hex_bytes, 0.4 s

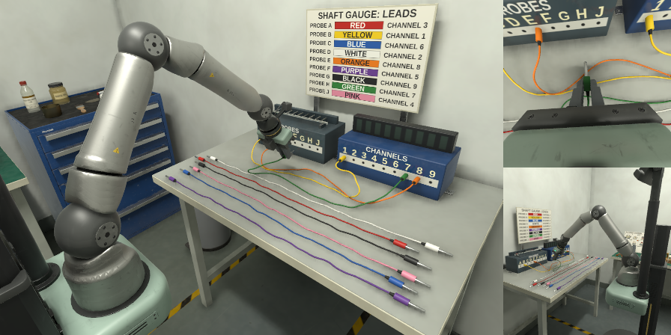R 80 475 963, 35 87 36, 72 0 -70, 13. Base. Camera 557, -4 47 88, 100 7 0

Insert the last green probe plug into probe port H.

A128049477FC8097FEFFE800800800
